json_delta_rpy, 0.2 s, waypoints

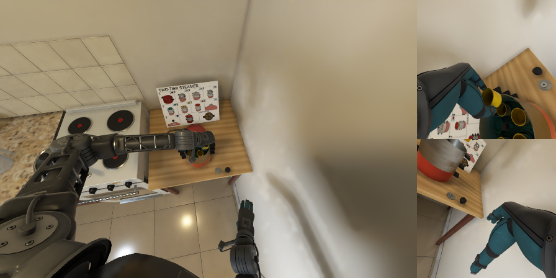R 267 -132 978, 16 -15 -98, 97 20 13, 96, tips 15 -12 123, 21 106 124, 4 106 125, -13 107 122. L 496 175 1064, 17 21 -96, -75 66 1, 20, tips 15 -21 124, 15 -69 125, 6 -45 64, -11 -42 57. Base. Head 25 63. Camera 217 27 1740, 41 19 -89, 43 -90 0

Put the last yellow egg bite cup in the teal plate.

{"right": {"position": {"x": -0.5, "y": 0.2, "z": -0.7}, "rotation": {"roll": -0.2, "pitch": 0.0, "yaw": -0.4}, "index": {"index_x": 0.0, "index_y": -0.1, "index_z": 0.0}, "ring": {"ring_x": 0.0, "ring_y": -0.1, "ring_z": 0.0}}, "left": {"position": {"x": 23.3, "y": 44.2, "z": 10.0}, "rotation": {"roll": -0.7, "pitch": 0.2, "yaw": -9.5}, "grip": 0.07, "thumb": {"thumb_x": 0.3, "thumb_y": -9.0, "thumb_z": -1.7}, "index": {"index_x": 1.1, "index_y": 8.7, "index_z": -2.0}, "middle": {"middle_x": 0.0, "middle_y": 0.0, "middle_z": -0.1}, "ring": {"ring_x": 0.0, "ring_y": 0.0, "ring_z": -0.1}}, "head": {"pan": -0.5, "tilt": -0.1}}
